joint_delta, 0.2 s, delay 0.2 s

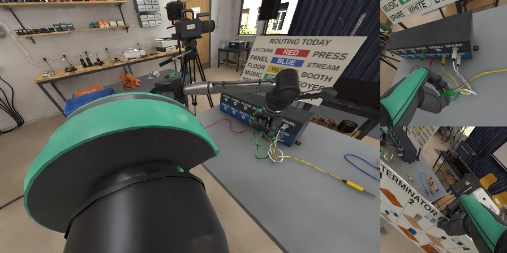R joints 137 45 -123 54 -42 80 141, 582 -330 372, -6 0 -100, 71 70 -4, 0, tips 16 40 125, 22 52 126, 5 51 123, -12 49 121, -27 49 108. L joints 73 73 -64 118 66 -96 96, 445 310 124, -14 -27 -95, -57 -77 30, 9, tips 15 -34 124, 24 -58 126, 6 -58 125, -10 -43 56, -22 -42 51. Torso joints 276. Base. Head 69 37. Camera 71 81 481, 23 74 -63, 93 -36 -9

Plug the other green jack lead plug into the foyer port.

R502500500501500500501500t500533483i497477488m500492495r501496498 L468594525410519484630491t502480493i498511496m500509496r500501501l500500500 B500500500 E500500
